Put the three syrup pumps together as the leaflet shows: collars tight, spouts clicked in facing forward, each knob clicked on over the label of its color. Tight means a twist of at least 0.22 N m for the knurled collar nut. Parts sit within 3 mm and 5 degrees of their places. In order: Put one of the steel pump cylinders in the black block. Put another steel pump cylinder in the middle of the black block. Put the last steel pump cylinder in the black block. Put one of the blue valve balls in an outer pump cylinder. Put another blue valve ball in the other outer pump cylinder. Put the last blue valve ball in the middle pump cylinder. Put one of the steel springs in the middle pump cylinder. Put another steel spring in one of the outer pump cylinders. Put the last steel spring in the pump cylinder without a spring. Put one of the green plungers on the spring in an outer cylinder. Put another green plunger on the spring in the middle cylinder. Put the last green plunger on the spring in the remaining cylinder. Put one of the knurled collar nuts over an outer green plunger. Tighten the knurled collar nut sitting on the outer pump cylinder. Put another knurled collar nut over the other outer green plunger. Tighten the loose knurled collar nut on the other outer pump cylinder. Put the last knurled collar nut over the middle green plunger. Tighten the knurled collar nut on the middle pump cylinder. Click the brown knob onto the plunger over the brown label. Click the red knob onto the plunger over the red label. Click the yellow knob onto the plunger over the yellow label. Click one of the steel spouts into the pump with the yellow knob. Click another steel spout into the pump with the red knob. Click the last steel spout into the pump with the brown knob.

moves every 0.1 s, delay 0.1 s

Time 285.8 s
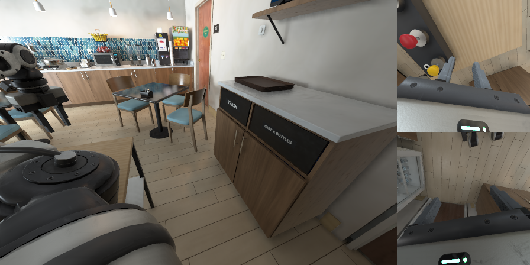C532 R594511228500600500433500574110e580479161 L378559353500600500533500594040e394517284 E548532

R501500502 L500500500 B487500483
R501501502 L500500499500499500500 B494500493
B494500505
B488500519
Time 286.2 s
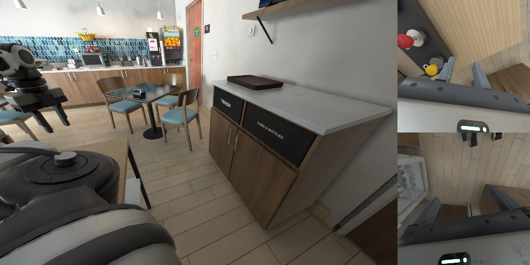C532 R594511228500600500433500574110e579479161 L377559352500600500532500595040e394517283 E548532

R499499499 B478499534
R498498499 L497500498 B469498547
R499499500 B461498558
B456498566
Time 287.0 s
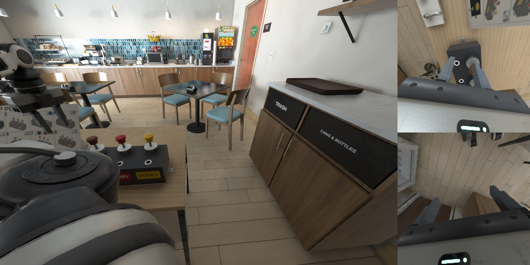C532 R594511228500600500433500574110e580479161 L377559352500600500532500595040e397517287 E548532

B461497561
B467498551
B475499538
L502500502 B484500524
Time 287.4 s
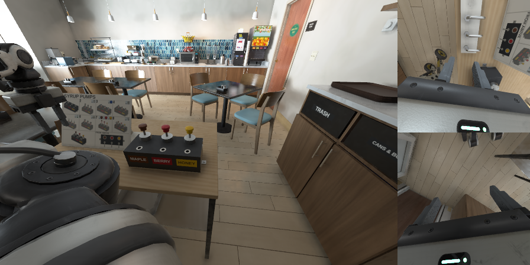C532 R594511228500600500433500574110e580479161 L377559352500600500532499595040e395517285 E548532

B494500510
R502501500
L502500501
R500500499
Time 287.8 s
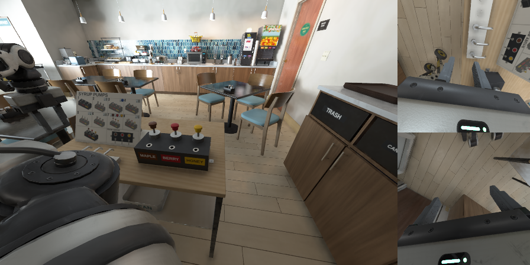C532 R594511228500600500433500574110e579479161 L377559352500600500532500595040e393517283 E548532

L499500500
hold
hold
hold
B502500503
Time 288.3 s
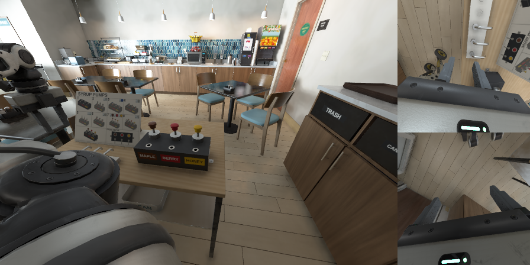C532 R594511228500600500433500574110e579479161 L377559352500600500532500595040e393517283 E548532

B508500514
B516500529
L500500500 B523501543
R501500502 B530502555
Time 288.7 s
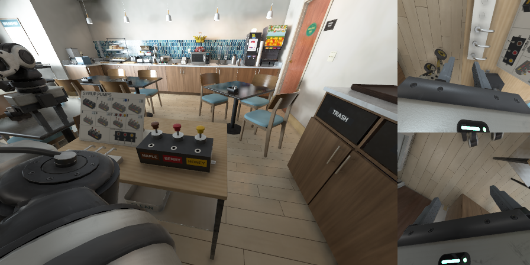C532 R594511228500600500433500574110e580479161 L377559353500600500532500595040e394517283 E548532

R500500502 L499500500 B535502565
L499501500 B538502571
B540503573
B539503572
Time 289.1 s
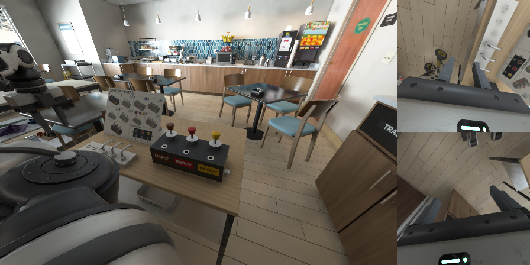C532 R594511228500600500433500574110e579479161 L377559352500600500532500595040e393517283 E548532

B536502568
L500500500 B532502560
B527501550
B520501537
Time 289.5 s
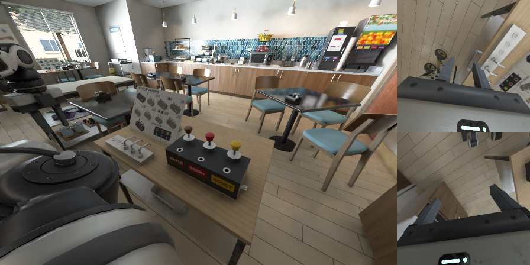C532 R594511228500600500433500574110e579479161 L376560352500600500532500595040e393517283 E548532

L500500501 B512500522
R499500498 L500500500
L501500500
R500500498
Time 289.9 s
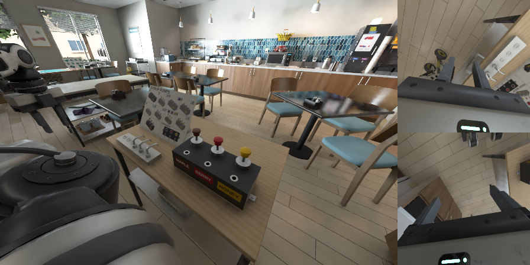C533 R594511228500600500433500574110e579479161 L377560352500600500532500595040e393517283 E548532

hold
hold
hold
L507504502500496500500
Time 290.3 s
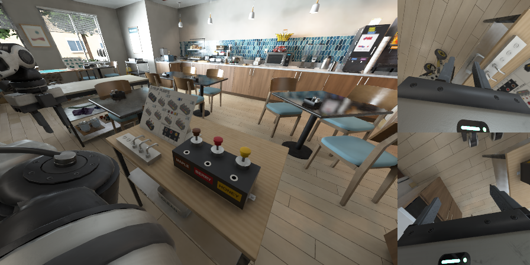C532 R594511228500600500433500574110e579479161 L377560352500600500532500595040e393517283 E548532

L515508506500491500500
L526513510500485501500
L535518513500480501500
L543523516500475501500
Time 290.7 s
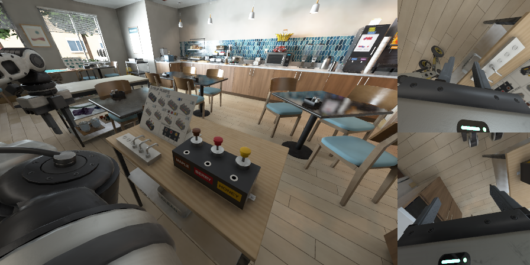C532 R594511228500600500433500574110e579479161 L383563355499600500520500598040e393518284 E548532

L549526518500471501500
L553528519500469501500
L554529519500468501500
L553529519500468501500
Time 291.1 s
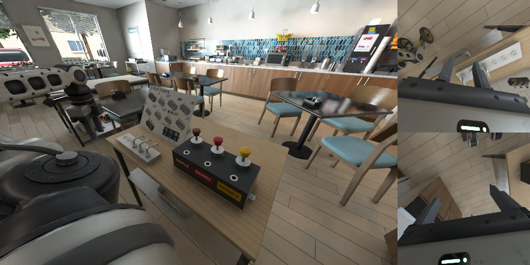C532 R594511228500600500433500574110e579479161 L401572361498600500485500599040e395518291 E548532

L552529519500469501500
L548528518499471501500
L543526516499474500500
L534523512500479500500
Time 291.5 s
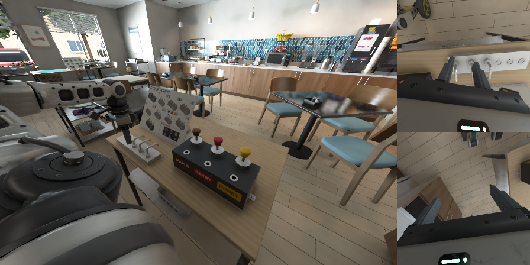C532 R594511228500600500433500574110e579479161 L426586370496600497439500579040e400521306 E548532

L526520509500484500500
L515515505500491500500
L507511503500496500500
L502506501
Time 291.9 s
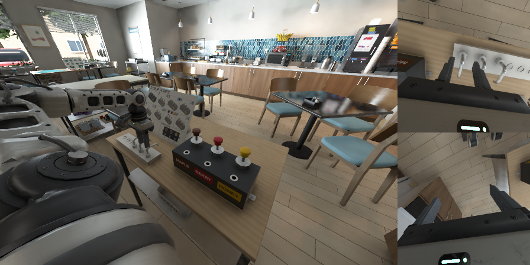C532 R594511228500600500433500574110e579479161 L437594374497600496422500563040e405525315 E548532

hold
hold
hold
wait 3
L499500499
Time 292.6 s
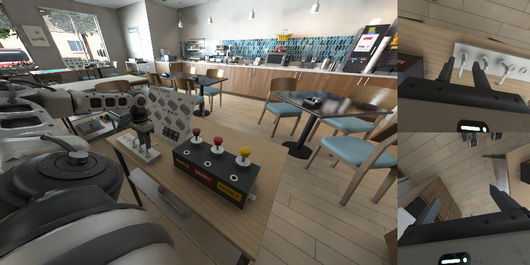C532 R594511228500600500433500574110e579479161 L438596375497600496421500561040e405525316 E548532

hold
L500500500
hold
L500501500
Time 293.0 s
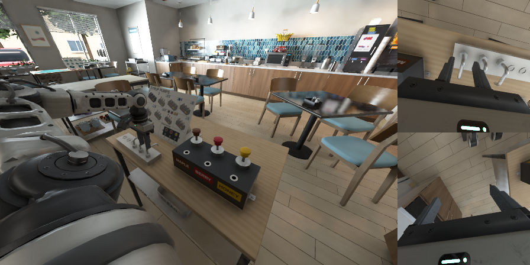C532 R594511228500600500433500574110e579479161 L438596374497600496421500561040e405525315 E548532

L500508500501500500500
L500516501
L501524501
L500527500
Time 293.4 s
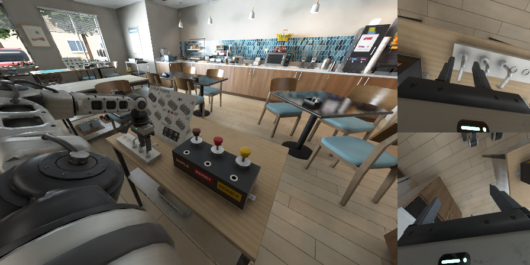C532 R594511228500600500433500574110e579479161 L438601375497600496421500561040e405525316 E548532

L500524500
L500518500
L500512500
L500507500
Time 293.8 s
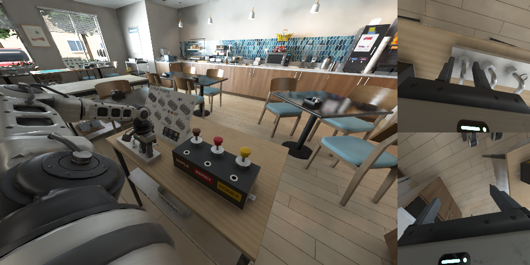C532 R594511228500600500433500574110e579479161 L438611375497600496421500561040e407527319 E548532

hold
hold
L500500500500500500460
hold
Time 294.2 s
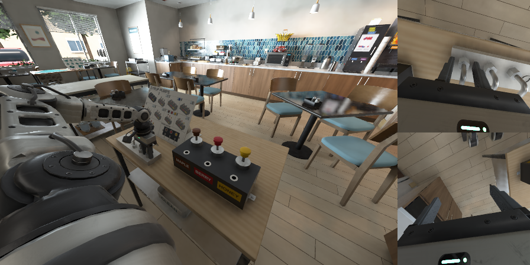C532 R594511228500600500433500574110e579479161 L438612375497600496421500561040e407527319 E548532

hold
hold
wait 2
L500491500
L501482499500501500500
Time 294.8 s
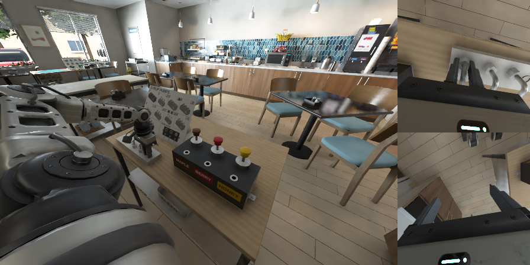C532 R594511228500600500433500574110e579479161 L438612375497600496421500561021e407527319 E548532

L506473497500506500500
L513469494500512500500
L522469489500521500500e496501495
L530472485500529499500
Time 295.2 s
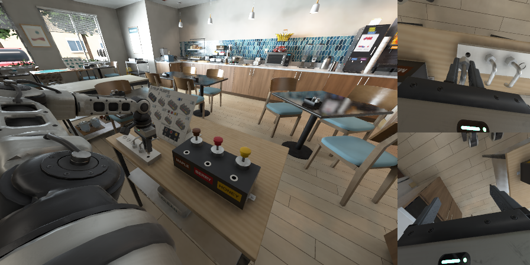C532 R594511228500600500433500574110e579479161 L442600373496600497429500571021e406525317 E548532

L535475483500534499500
L536479482500536500500
L537482482500536500500
L537483482499536499500
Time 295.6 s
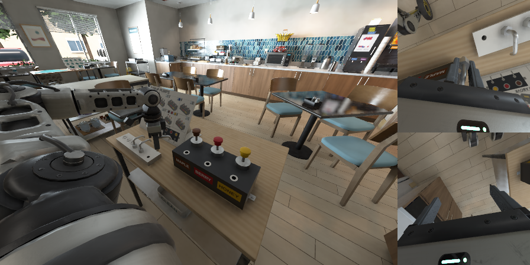C532 R594511228500600500433500574110e579479161 L457590365496600500473499596021e405526317 E548532

L537485482499536499500
L537487482500535499500
L537488481500535499500
L537489481499536499500
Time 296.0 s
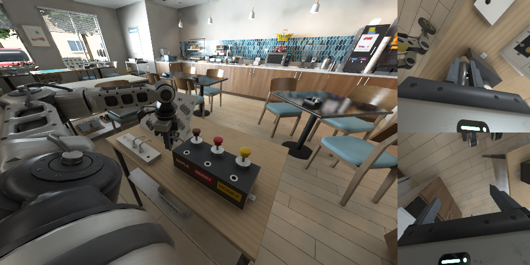C532 R594511228500600500433500574110e579479161 L473583358497600501526499597021e410529322 E548532

L537490482499536499500
L537490482499535500500
L537491481499535500500
L537493481499536499500
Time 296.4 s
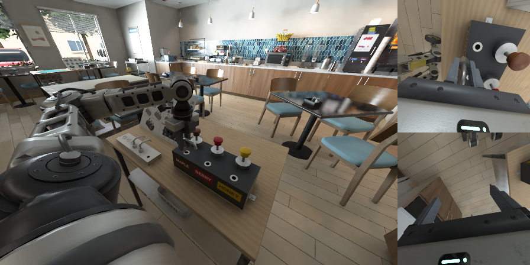C532 R594511228500600500433500574110e579479161 L489579350498600502572500570021e418534331 E548532

L536494482499536499500
L536495482500535499500e534509518
L537496482500535500500e537508517
L537497481499536500500e540508515
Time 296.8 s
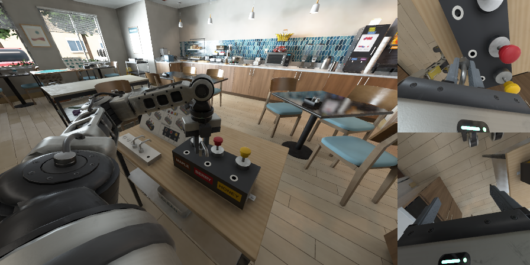C532 R594512228500600500433500574110e579479161 L504576342500600501597500523021e432539339 E548532

L537500481499536500500e541508513
L537503482499535499500e538503510
L534505483499533500500e537501507
L531508484499530500500e531501505
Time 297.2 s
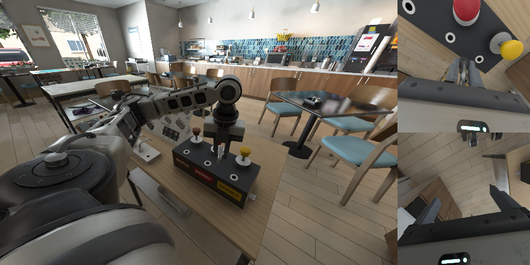C532 R594511228500600500433500574110e579479161 L520576334500600500596500471021e450542345 E548532

L525515487500525499500
L519518490500518499500
L510517494500510500500
L504514498500504500500
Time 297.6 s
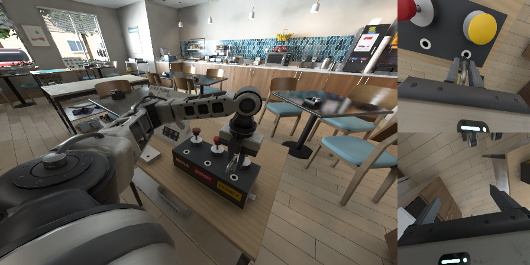C532 R594511228500600500433500574110e579479161 L530582329500600500581500441021e461543347 E548532

L501508500
hold
hold
hold
L500504499
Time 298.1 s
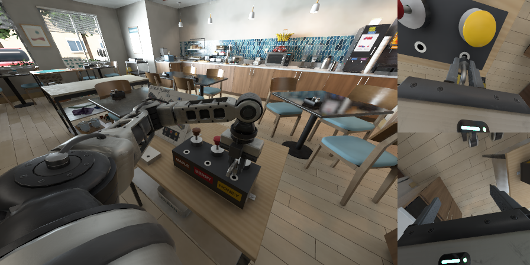C532 R594511228500600500433500574110e579479161 L531585328500600500580500440021e462545346 E548532

L500509498
L500511498
L501511499
L500513499
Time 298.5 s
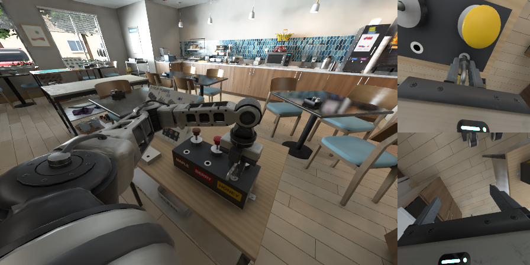C532 R594511228500600500433500574110e579479161 L531589328500600500580500440021e462546346 E548532

L500515500
L500513500
L500510500
hold
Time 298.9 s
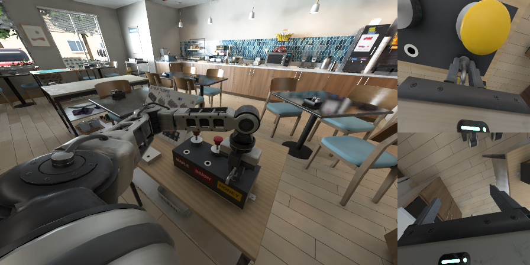C532 R594511228500600500433500574110e579479161 L531593328500600500580500440021e462548346 E548532

L499510499
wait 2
L499505499
L499500499
L499498499
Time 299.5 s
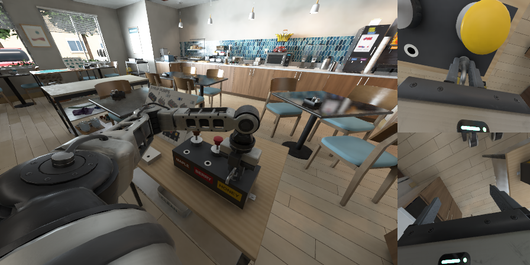C532 R594511228500600500433500574110e579479161 L531593328501600500580500440021e461548346 E548532

L499497499
hold
L500496499
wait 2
L499498499
L499499499499500501510
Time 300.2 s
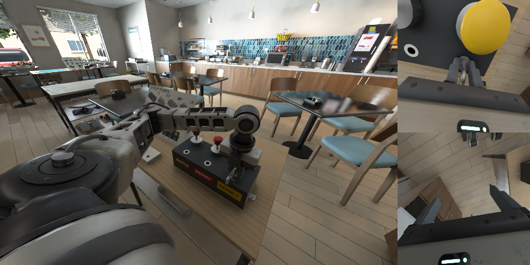C532 R594511228500600500433500574110e579479161 L531593328501600500580500440021e461548346 E548532

L499500499
hold
L500500500500500500500
L501498500
L500491500
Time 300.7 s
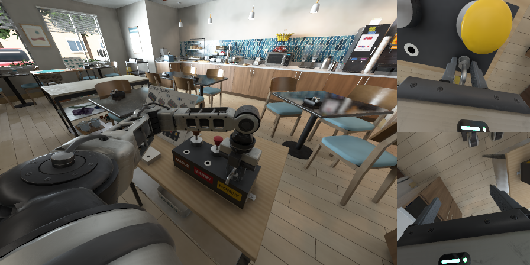C532 R594511228500600500433500574110e579479161 L531593328500600500580500440031e461548346 E548532

L500482500
L500473501
L499468501500499500500
L493470504500495500500e494479502
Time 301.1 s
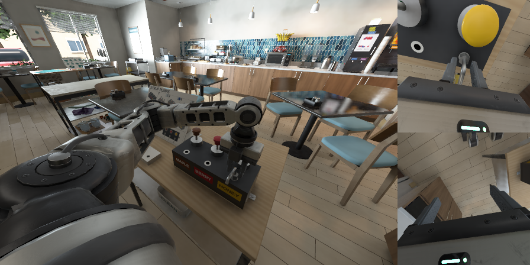C532 R594511228500600500433500574110e579479161 L531587328500600500580500440031e462546346 E548532

L485476509500489500509e483478501
L474483515500480500500
L465489520500473500500
L459492524501468500500
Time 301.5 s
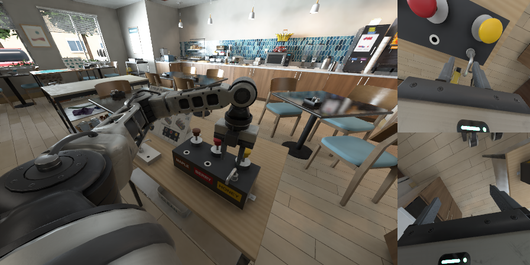C532 R594511228500600500433500574110e579479161 L524576331500600500589500454040e456539346 E548532

L455496525501465500500
L454499526500464500500
L453501526500464501500
L453502526500464501500
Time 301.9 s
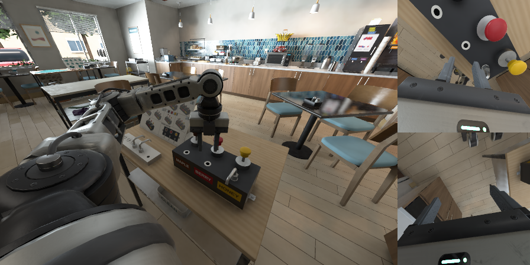C532 R594511228500600500433500574110e579479161 L508573341501600501600499496040e435537341 E548532

L454503526501464501500
L454505527501464501500
L454505527501465501500
L453506526501465501500
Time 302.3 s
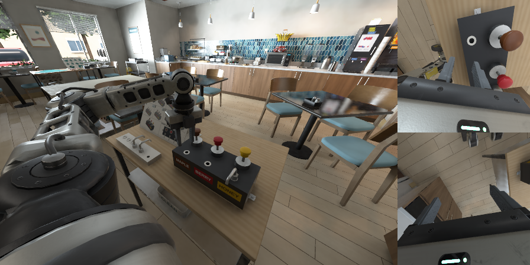C532 R594511228500600500433500574110e579479161 L486575353499600501584500554040e418534331 E548532

L453507526501464501500
L454508526500464501500e482497482
L454508526500465501500
L454509526501465501500
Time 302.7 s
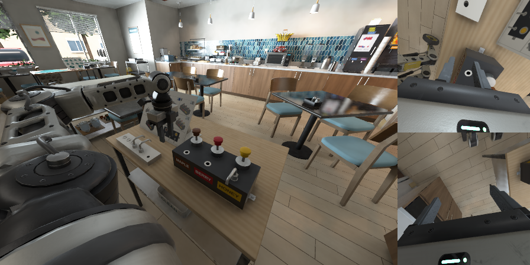C532 R594511228500600500433500574110e579479161 L465578365498600501545500589040e409531322 E548532

L453510525501464501500
L454511526500464501500
L454511526500464501500
L454513526500465501500
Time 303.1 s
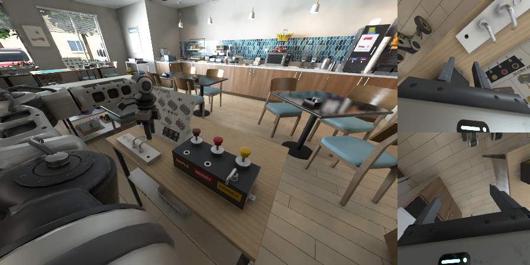C532 R594511228500600500433500574110e580479161 L445582376497600499493501600040e405530317 E548532

L454513525501465501500
L457515524501467501500
L462516522500470501500
L469516519500475501500
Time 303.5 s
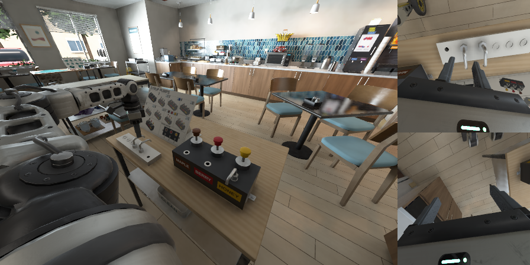C532 R594511228500600500433500574110e580479161 L425588386497600497444500583040e406530319 E548532

L476516515500480501500
L485514509500488501500
L493512504500495500500
L499507502
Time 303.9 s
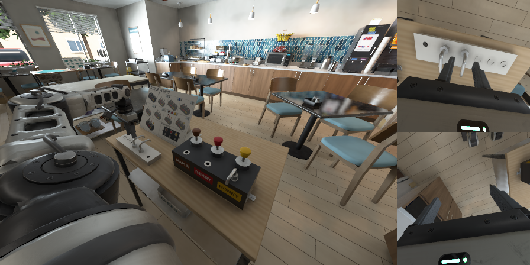C532 R594511228500600500433500574110e580479161 L414595392497600496421500562040e410532323 E548532

hold
hold
L500500500
L500501500
L500508500
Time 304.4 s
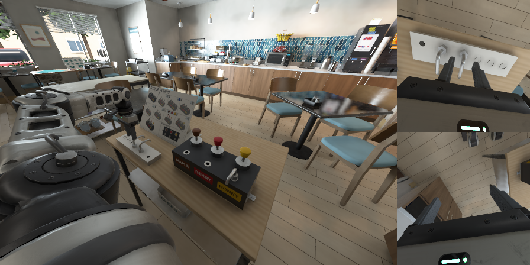C532 R594511228500600500433500574110e579479161 L414596393497600496421500561040e411532324 E548532

L500516500501500501500
L500524500
L500528499500500500500
L500525500
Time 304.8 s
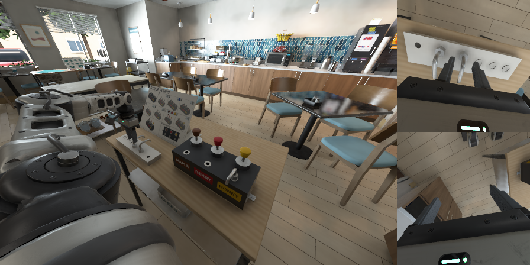C532 R594511228500600500433500574110e579479161 L414603393496600497421499561040e411533324 E548532

L500519500
L500511500
L500506500
hold
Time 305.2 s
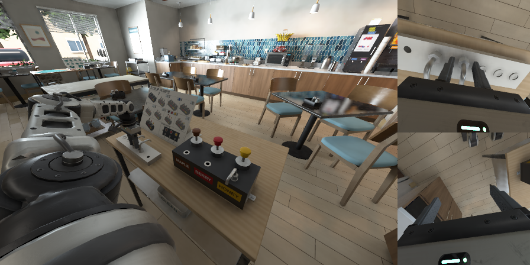C532 R594511228500600500433500574110e579479161 L414611393497600496421500561040e413534326 E548532

hold
L500500500500500500460
hold
hold
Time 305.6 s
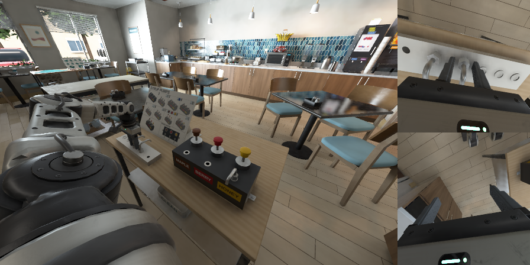C532 R594511228500600500433500574110e579479161 L414612393497600496421500561025e413534326 E548532

hold
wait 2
L500491500
L500482500
L500472500
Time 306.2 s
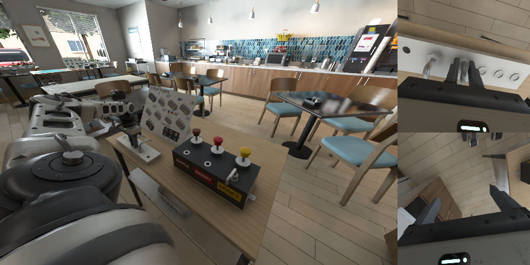C532 R594511228500600500433500574110e579479161 L414611393497600496421500561021e413534326 E548532

L502466499500501500500
L507467496500507500500e491498491
L514472492500514500500
L524477488500522499500
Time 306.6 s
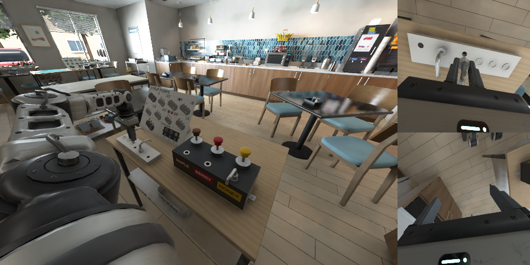C532 R594511228500600500433500574110e579479161 L415599393497600497422499563021e410532323 E548532

L530481485500529500500
L535485483500533500500
L537488482499535499500
L537490481499536499500
